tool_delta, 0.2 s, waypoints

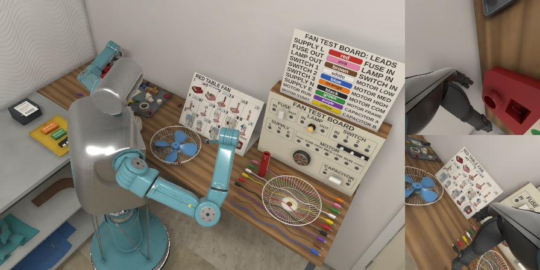R 129 1048 927, -4 100 -3, 34 4 94, 96, tips 15 -12 123, 21 106 124, 4 106 125. L -549 1175 1817, -68 61 40, -69 -38 -61, 93, tips 15 7 124, 21 -101 126, 4 -101 125. Base. Camera 1281, 2 71 70, 100 -2 0

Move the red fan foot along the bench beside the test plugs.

R500500500t500500500i500500500 L506494516500500500499i500500500m500500500 B500500500
